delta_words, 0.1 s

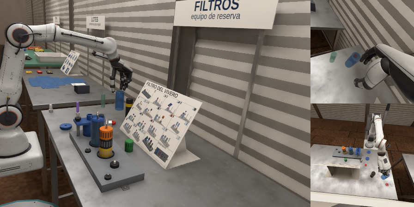R -200 341 1368, -1 100 -2, 46 2 89, 75, tips 21 18 176, 34 114 178, 9 115 178, -14 57 94, -30 56 85. Base. Camera 507, 3 29 96, 100 -9 0

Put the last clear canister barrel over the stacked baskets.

R right 1 down 5 away 44 tipaway 1 tipright 1t500500500i500499500m500500500r500500500l500500500 B500500500
